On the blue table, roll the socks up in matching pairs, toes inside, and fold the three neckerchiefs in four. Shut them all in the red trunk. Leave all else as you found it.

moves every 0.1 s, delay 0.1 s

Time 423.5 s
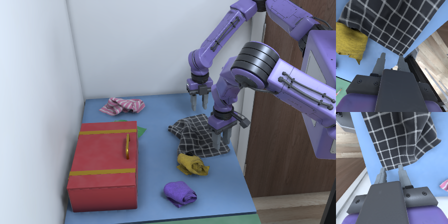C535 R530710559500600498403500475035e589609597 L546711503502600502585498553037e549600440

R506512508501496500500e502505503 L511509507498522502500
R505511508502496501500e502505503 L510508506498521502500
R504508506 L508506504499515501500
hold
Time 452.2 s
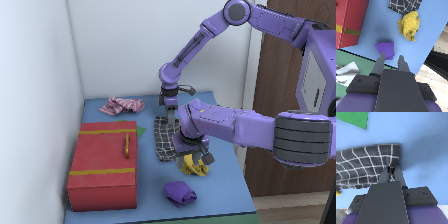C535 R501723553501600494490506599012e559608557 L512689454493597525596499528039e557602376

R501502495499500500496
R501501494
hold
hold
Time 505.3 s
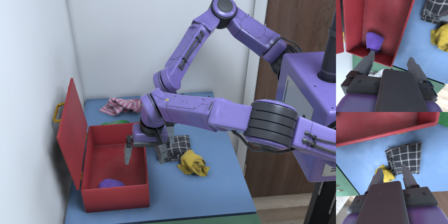C535 R499702499501600494490506599053e546611562 L483687457481598510596516521094e552609396

R501517495505500501500 L552509503508491491500e513491478
R500518498505500500500 L550514505507490491500e511494481
R500519499505500500500 L549517507507490491500
R500519499505500500500 L550518507507490491500
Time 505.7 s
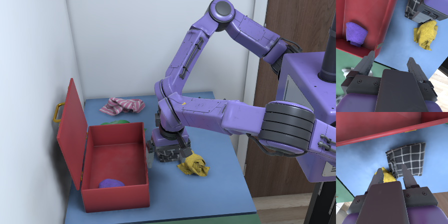C535 R499707498501600500490500600053e543612557 L500691458489598517595505532094e556606389

R500518499505500501500e493507489 L550518507507490492500
R500518499504500501500e493507489 L550517506507489492500
R500517499504500501500e493507490 L547516506507490492500
R500513500 L534511505505493494500
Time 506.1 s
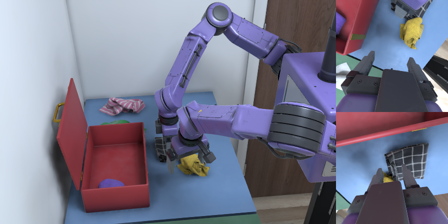C535 R499713497500600505490495599053e541614553 L515697461495597523590495542094e559604386

L519507503503496496500
hold
hold
hold
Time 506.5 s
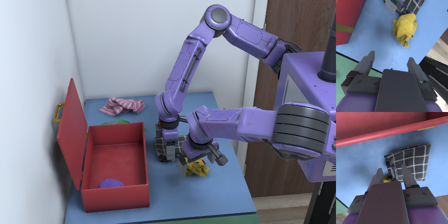C535 R499715497499600507490493599053e540615552 L520698461497597526589490545094e560604385

hold
R500506500501500500500
R500512500
R500517500
R500518500
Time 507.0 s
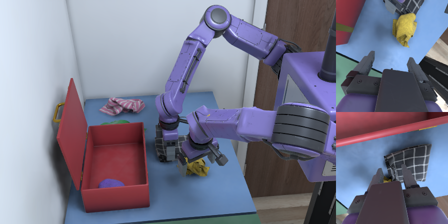C535 R499717497499600507490493599053e539616551 L520698461497597526589490545094e559604385

R500513500
hold
hold
hold
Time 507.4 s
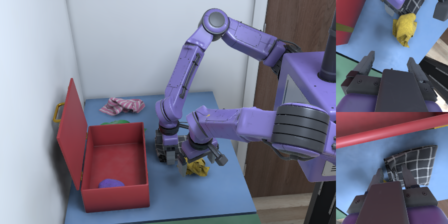C535 R499721497500600508490492599053e538618550 L520698461497597526589490545094e559604385

hold
R500501500
R500502500
R500504500
R500505500
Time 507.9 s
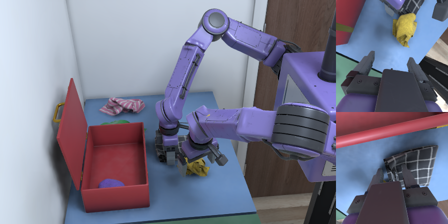C535 R499722497500600508490492599053e538618550 L520698461497597526589490545094e559604385

hold
hold
R500500500
hold
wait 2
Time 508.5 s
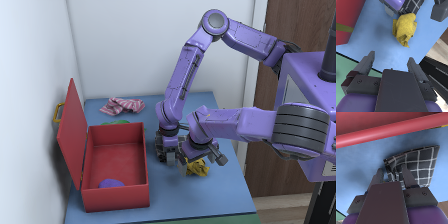C535 R499722497500600507490492599053e538618549 L520698461497597526589490545094e559604385

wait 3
R500501500
R501501500501500500494
R500501502
R500501504501500500493
R500501505
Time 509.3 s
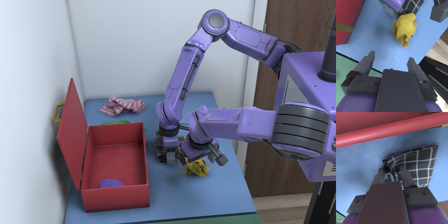C535 R499722498499600508490492599040e538618549 L520698461497597526589490545094e559604385

R500501506501501500490
R499501507502501500490
R499501506502500500493
R499501506
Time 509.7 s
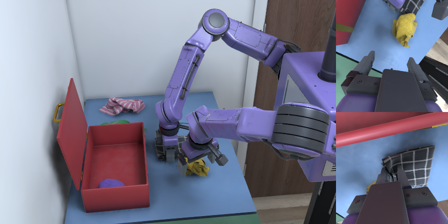C535 R499722499499600510491490599024e538618549 L520698461497597526589490545094e559604385

R499501506501500500490
R500501506501500500500
R500501506502500500494
R500501507
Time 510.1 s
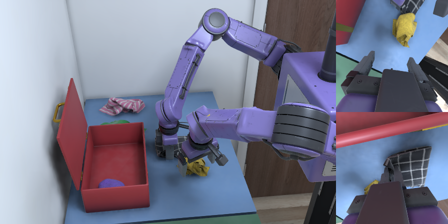C535 R499722501499599511490489599009e538617550 L520698461497597526589490545094e559604385

R499502506502500501500
R499502505
hold
R500502502500500500500
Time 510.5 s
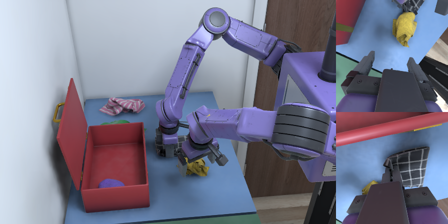C535 R499722503499599513490487599009e539617550 L520698461497597526589490545094e559604385

R500502501500500500504
hold
R499501500500500500496
hold
